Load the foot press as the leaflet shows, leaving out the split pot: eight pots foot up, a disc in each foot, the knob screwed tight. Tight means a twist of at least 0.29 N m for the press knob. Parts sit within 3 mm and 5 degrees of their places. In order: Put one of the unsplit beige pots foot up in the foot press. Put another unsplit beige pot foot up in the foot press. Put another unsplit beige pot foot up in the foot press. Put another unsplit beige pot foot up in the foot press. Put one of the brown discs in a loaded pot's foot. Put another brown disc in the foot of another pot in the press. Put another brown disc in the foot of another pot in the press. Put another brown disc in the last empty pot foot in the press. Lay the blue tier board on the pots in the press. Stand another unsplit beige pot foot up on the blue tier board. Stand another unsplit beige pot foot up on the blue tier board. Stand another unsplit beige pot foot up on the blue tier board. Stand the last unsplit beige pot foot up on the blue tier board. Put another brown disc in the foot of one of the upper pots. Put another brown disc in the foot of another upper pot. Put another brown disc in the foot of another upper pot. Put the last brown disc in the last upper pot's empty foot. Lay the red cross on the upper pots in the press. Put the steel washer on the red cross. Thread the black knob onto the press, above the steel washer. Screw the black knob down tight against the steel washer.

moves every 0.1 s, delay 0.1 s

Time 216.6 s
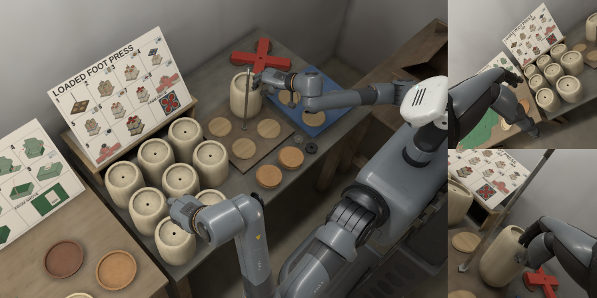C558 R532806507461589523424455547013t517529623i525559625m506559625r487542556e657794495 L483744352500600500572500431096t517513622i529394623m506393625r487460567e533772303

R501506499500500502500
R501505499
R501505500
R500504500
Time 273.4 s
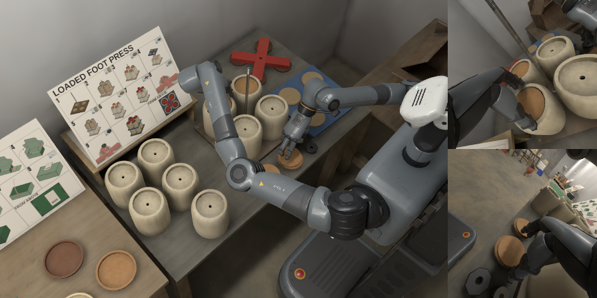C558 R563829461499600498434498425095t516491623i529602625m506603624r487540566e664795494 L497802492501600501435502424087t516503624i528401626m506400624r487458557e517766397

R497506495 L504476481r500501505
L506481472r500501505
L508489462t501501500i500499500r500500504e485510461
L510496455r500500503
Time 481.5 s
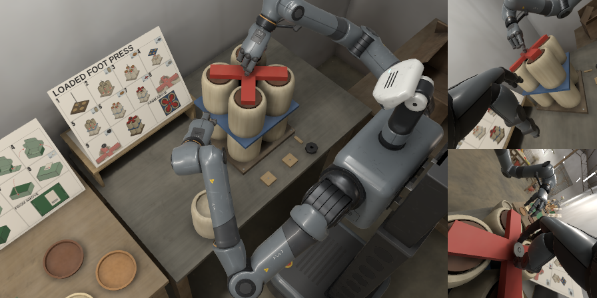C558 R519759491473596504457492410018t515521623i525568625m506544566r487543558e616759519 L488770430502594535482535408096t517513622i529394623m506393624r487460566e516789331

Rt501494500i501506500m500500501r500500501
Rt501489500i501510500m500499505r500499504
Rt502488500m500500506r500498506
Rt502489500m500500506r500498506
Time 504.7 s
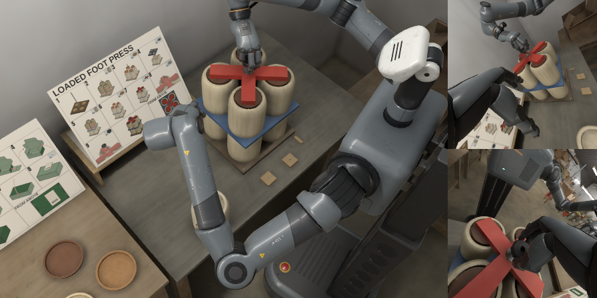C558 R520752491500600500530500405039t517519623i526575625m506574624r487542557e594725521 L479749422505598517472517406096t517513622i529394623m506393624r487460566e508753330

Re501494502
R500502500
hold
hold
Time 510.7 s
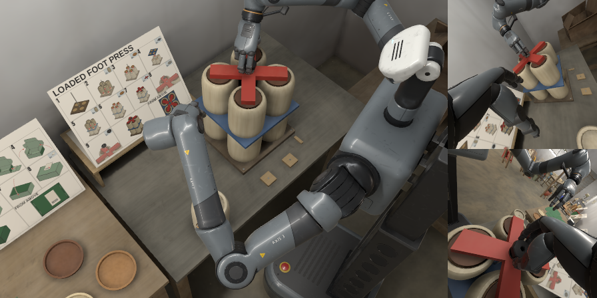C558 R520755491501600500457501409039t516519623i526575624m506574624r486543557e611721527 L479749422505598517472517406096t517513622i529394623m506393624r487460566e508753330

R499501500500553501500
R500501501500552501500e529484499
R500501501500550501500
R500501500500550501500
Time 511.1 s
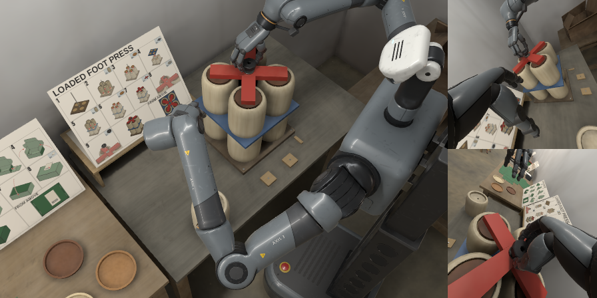C558 R520755491501600500406501465039t516519623i526575624m506574624r486543557e626715528 L479749422505598517472517406096t517513622i529394623m506393624r487460566e508753330

R500501500500551501500
R500501501501552500500
R499501501501553500500e467499499
R500501501501554500500
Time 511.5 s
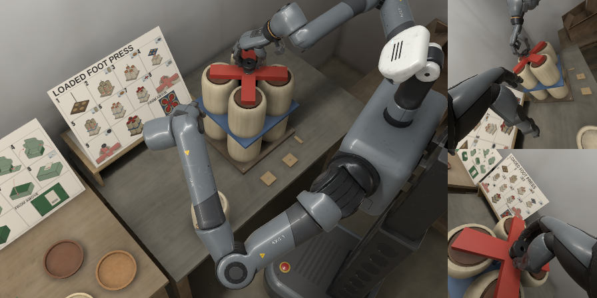C558 R520755491501600499408501539039t516519623i526575624m506574624r486543557e624714528 L479749422505599517472517406096t517513622i529394623m506393624r487460566e508753330

R500501501501554500500 L500500501
R500501501501554500500e451492488
R501501501500554499500e454472481
R501501501501554499500e459458475
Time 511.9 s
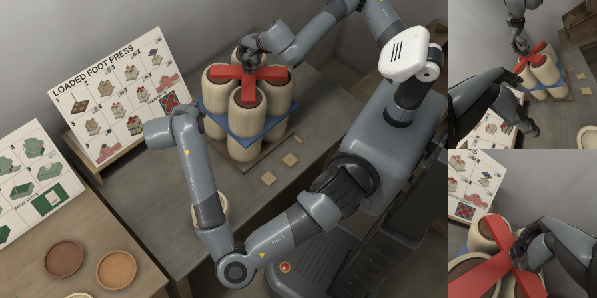C558 R520756491499600499463501593039t516519623i526575624m506574624r486543557e606713525 L479749422505599516472517406096t517513622i529394623m506393624r487460566e508753330

R501501500501553499500e463455470 L500500499
R501501500501545499500e472461471
R501501500500534499500t503519497m500491498e480471476
R501501500500520500500t501508499i500496500m500496499
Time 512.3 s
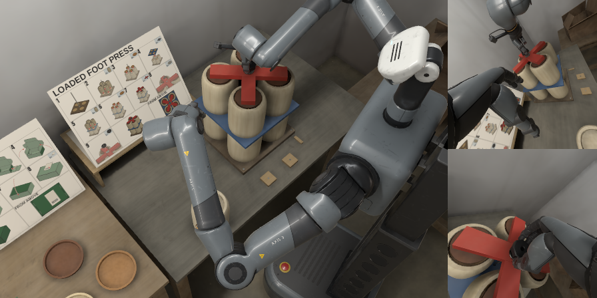C558 R520756491500600500533500594039t516519623i526575624m506574624r486543557e591695513 L479749421505598517472517406096t517513622i529394623m506393624r487460566e508753330

R501501500500508500500t500499500i500501500m500501500e496494494
hold
Rt500499500i500502500m500502500
Rt500499500i500502500m500502500
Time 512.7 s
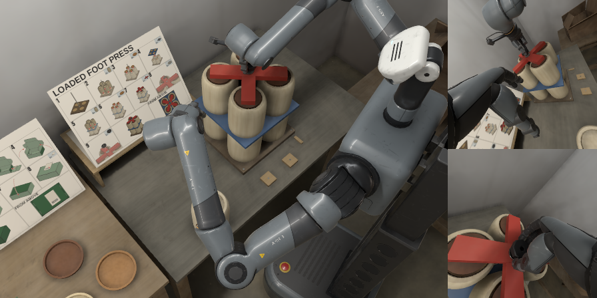C558 R520756491500600500545500589042t516517623i526576625m506576624r486543557e588691509 L479749422505598517472517406096t517513622i529394623m506393624r487460566e508753330

Rt500497500i500504500m500504500
Rt500494500i500505500m500505500r500498504
Rr500497506
Rt500497500r500498507 L500500500
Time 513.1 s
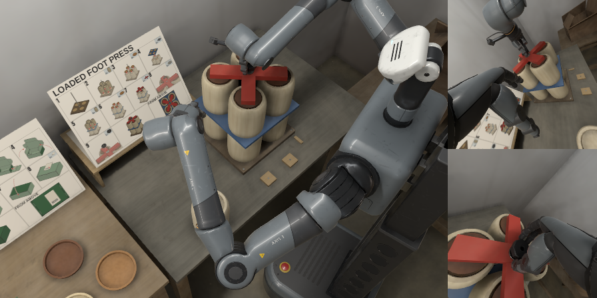C558 R520756491500600500545500589051t516513623i527581625m506580624r487542559e588691509 L479749422505598517472517406096t517513622i529394623m506393624r487460566e508753330

Rm500501500r500499506
R500499500500494500500e503493498
R500499500500486500500e509483496
R500500500500472500500r500500501e518479499
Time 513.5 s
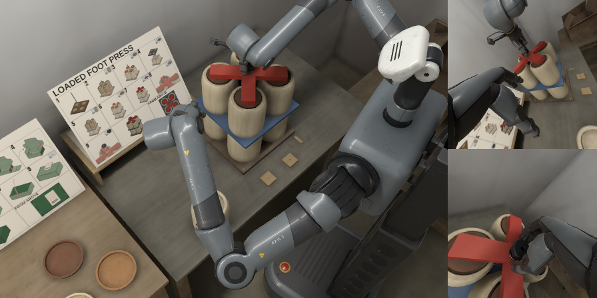C558 R520756491501600500539500592054t516511623i527582625m506582624r487540566e589690509 L479749422505598517472517406096t517513622i529394623m506393624r487460566e508753330

R500500500500457500500
R501500500500449500500
R501500501499447500500
R500500501499447501500
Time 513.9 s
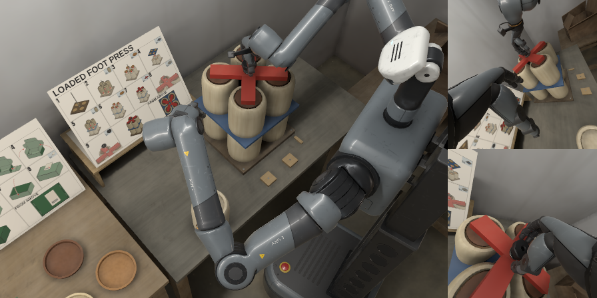C558 R520756491501600500476500597054t516511623i527582625m506582624r487540566e600685513 L479749421505598517472517406096t517513622i529394623m506393624r487460566e508753330

R500500500499447501500
R500499499500446501500e548512514
R500499499500446501500
R500500500499449500500
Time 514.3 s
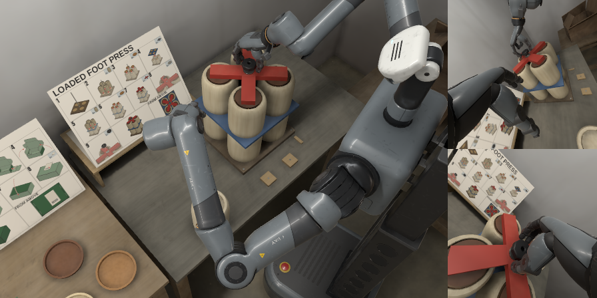C558 R520756491501600501414501551054t516511623i527582625m506582624r487540566e619690521 L479749422505598517472517406096t517513622i529394623m506393624r487460566e508753330

R500500501499453500500
R499499501499456501500
R499500500499458501500
R499499501499459500500
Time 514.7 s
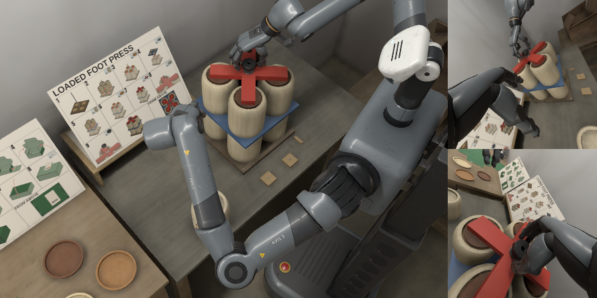C558 R520756491501600501401501484054t516511623i527582625m506582624r487540566e629694523 L479749422505598517472517406096t517513622i529394623m506393624r487460566e508753330

R500500500500457500500e486520507
R500499500499454500500e478529509
R500500500499451499500
R500499499499448499500
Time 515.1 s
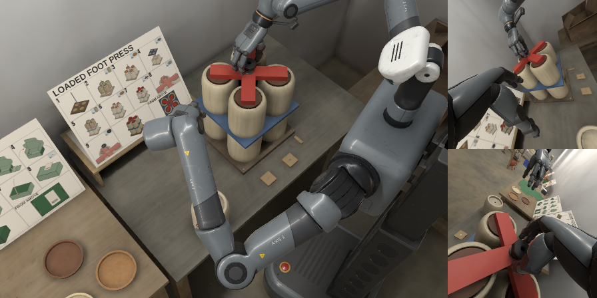C558 R520756491500600501431501428054t516511623i527582625m506582624r487540566e624701525 L479749422505598517472517406096t517513622i529394623m506393624r487460566e508754330

R500500498499447499500
R500500499499447499500e452513492
R501500499499447499500
R501499499500446499500e452505483
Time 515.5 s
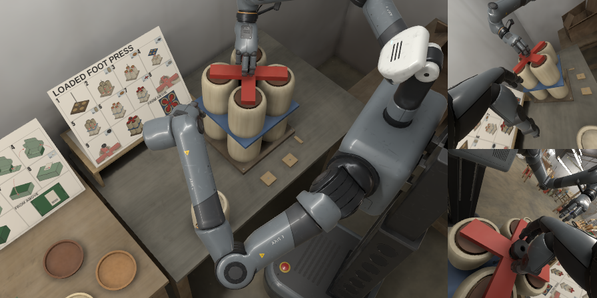C558 R520756491499600500502500400054t516511623i527582625m506582624r487540566e606708524 L479749422505599517472517406096t517513622i529394623m506393624r487460566e508753330

R501501500501446499500e455502480
R501500500501447499500e460500479
R501500500501454498500e470494480
R501499500501465498500e480484482
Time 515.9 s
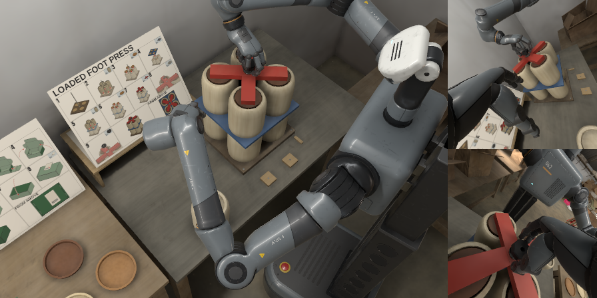C558 R520756491499600500572500431054t516511623i527582625m506582624r487540566e588710516 L479749422505599516472517406096t517513622i529394623m506393624r487460566e508753330

R501499500500477499500e489482487
R501499501500488500500
R501500501501495500500e497492496
R500501500
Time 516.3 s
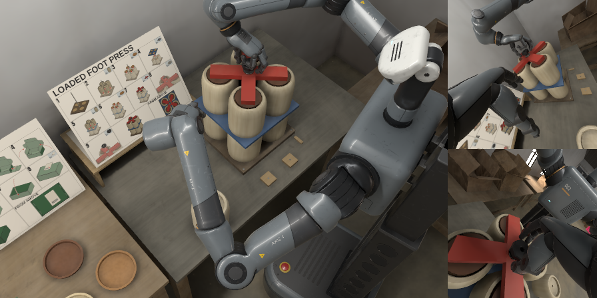C558 R520756491500600500589500455054t516511623i527582625m506582624r487540566e583704511 L479749422505598517472517406096t517513622i529394623m506393624r487460566e508753330

Re499494497
hold
hold
R501500500
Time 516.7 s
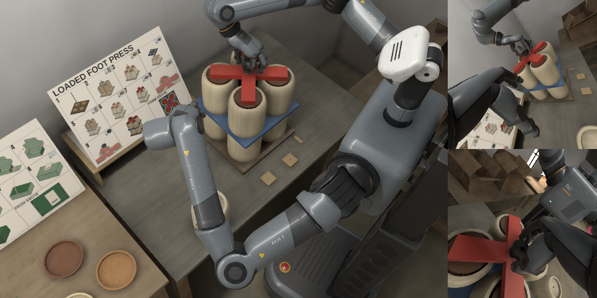C558 R520756491500600501589500455054t516511623i527582625m506582624r487540566e582702510 L479749422505598517472517406096t517513622i529394623m506393624r487460566e508753330

hold
hold
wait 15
Rt501506500i500495500m500495500
hold
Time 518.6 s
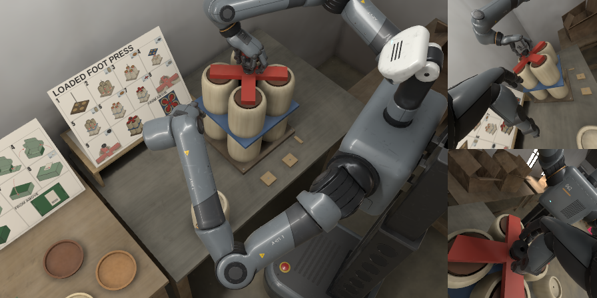C558 R520756491500600501589500455054t516511623i527582625m506582624r487540566e582702510 L479749422505598517472517406096t517513622i529394623m506393624r487460566e508753330

Ri500495500m500495500
Rt500504500i500495500m500495500
Rt500501500i500499500m500499500
Rt500507499i500498499m500498499r500500499
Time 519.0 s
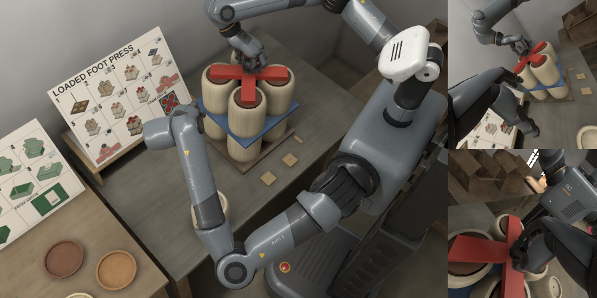C558 R520756491500600501589500455043t517516623i526576625m506576624r487540566e582702510 L479749422505598517472517406096t517513622i529394623m506393624r487460566e508753330

Rt501515498i500494499m500495498r500500497
Rt501520497i499491499m500492498
R501499500500503500500t502519496r500500497
R501498500499511500500t502521496i499489498m500490498r500500497
R501498500499523500500t502519496r500500497
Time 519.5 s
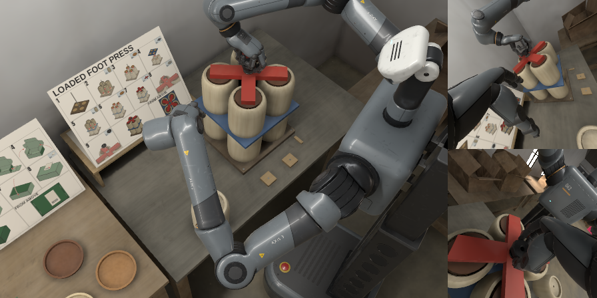C558 R520756491500600501589500453039t516519623i526574625m506574624r487540563e583702510 L479749422505598517472517406096t517513622i529394623m506393624r487460566e508753330

R501499499500539500500t502518496i499490498m500491498r500500497e519496512
R500499499500550500500t502516497i499492499m500493498r500500497
R500498499500553500500t502514498i499493499e537491518
R500499500500554500500t502513498m500494499r500501498
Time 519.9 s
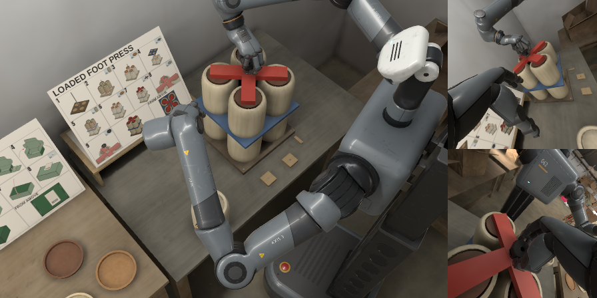C558 R520756491501600501553500415039t516518623i526574624m506574624r487540559e590701515 L479749422505598517472517406096t517513622i529394623m506393624r487460566e508753330

R500499500500554501500t502512498i500494499m500495499e547486514
R500499500500554501500r500501499
R500499500500554501500t502511498i500495499m500496499r500501499e547482504
R500499500500552501500t502510499r500501499
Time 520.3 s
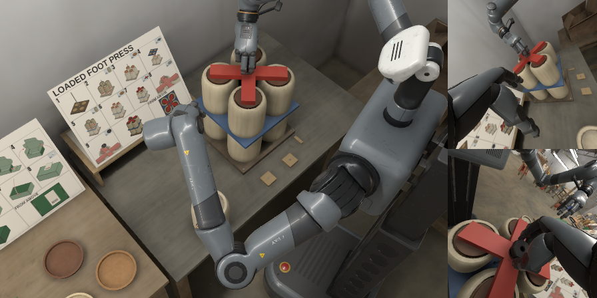C558 R520756491501600501476501403039t516518623i526574625m506574624r487541558e609696521 L479749422505598517472517406096t517513622i529394623m506393624r487460566e508753330

R500499500500549501500r500501499e536480495
R500499500500546501500t502511498m500495499
R500499500501541501500t503512498e519475487
R500499500501536500500e511472484
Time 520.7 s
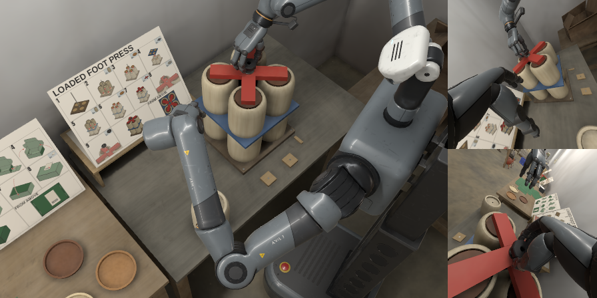C558 R520756492501600500417501444039t516518624i526574625m506574624r486542556e624687520 L479749422505598517472517406096t517513622i529394623m506393624r487460566e508753330

R500499500500534500500i499494499
R500499499501534501500t502512498e504489493
R500499499501535501500e501503502
R500499500501535500500e495508505
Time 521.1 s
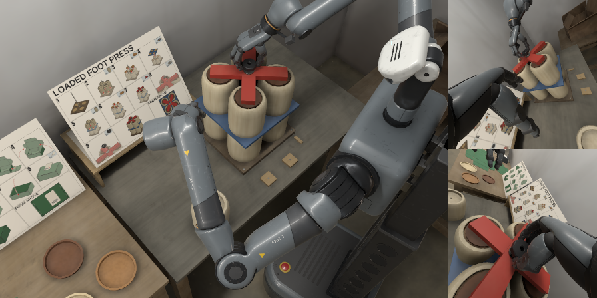C558 R520756492501600500400501494039t517518623i526574625m506574624r486542556e628679515 L479749422505598517472517406096t517513622i529394623m506393624r487460566e508753330

R500499500501541500500
R500499500501549500500
R500499500501553500500e462482484
R500499500501554499500
